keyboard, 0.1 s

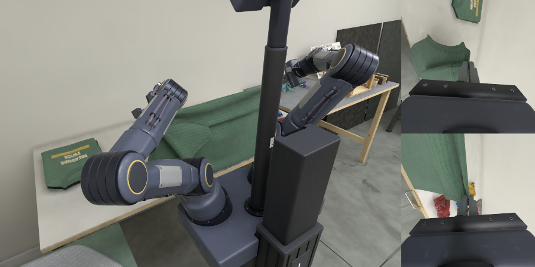R 355 392 1137, -43 62 66, -33 -79 52, 3. L -180 391 800, -42 61 67, -32 -79 52, 3. Base. Camera 1589, -1 50 87, 100 3 0

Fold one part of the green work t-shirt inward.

R> a5 f11 w9 k2 l1 x3 L> a6 f11 w8 k2 l1 x3
